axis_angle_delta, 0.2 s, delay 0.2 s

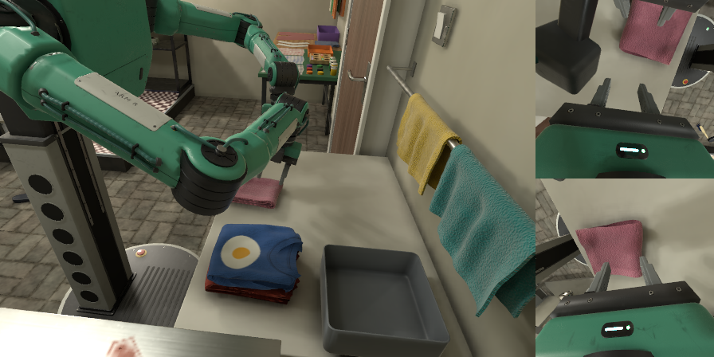R 498 31 73, -21 2 -98, 97 -8 -21, 55. L 509 158 112, 0 -21 -98, -100 -1 0, 50. Base. Camera 561 -734 571, -8 83 -55, 99 11 3

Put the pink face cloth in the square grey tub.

right position: 0.7 0.4 -3.3; rotation: 0.05 0.84 -0.55 2.3
left position: 0.0 0.0 0.0
base: 0.0 0.0 0.0
